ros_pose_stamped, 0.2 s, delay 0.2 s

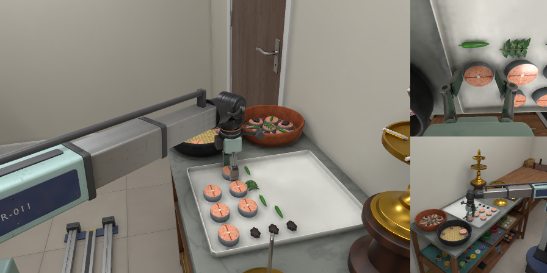R 537 -633 26, 0 0 -100, -100 0 0, 68. Base. Camera -326 -384 647, 86 -17 -48, -21 -98 -3
pose: {position: {x: 0.5369, y: -0.6326, z: 0.0260}, orientation: {x: 0.706, y: -0.708, z: 0.000, w: 0.001}}
gripper: {position: 0.0682}
base: {forward: 0.0000, left: 0.0000, turn_left: 0.000}

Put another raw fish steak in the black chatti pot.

pose: {position: {x: 0.5373, y: -0.6330, z: 0.0240}, orientation: {x: 0.706, y: -0.708, z: 0.000, w: 0.001}}
gripper: {position: 0.0541}
base: {forward: -0.0001, left: 0.0000, turn_left: 0.000}
